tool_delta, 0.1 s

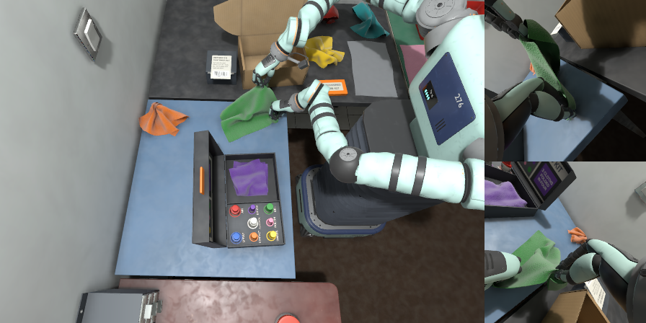R 82 733 598, 0 100 0, -94 0 -35, 0, tips 12 31 105, 18 40 105, 5 41 104. L 146 852 545, -4 100 0, 99 4 -14, 0, tips 13 -31 106, 18 -39 104, 4 -41 106. Base. Camera 870, 2 92 39, 100 -2 0

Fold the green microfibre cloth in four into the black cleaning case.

R500498495500500500500t503526488i498483492m499494497 L493501491499500506500t503470486i497516491m500511494
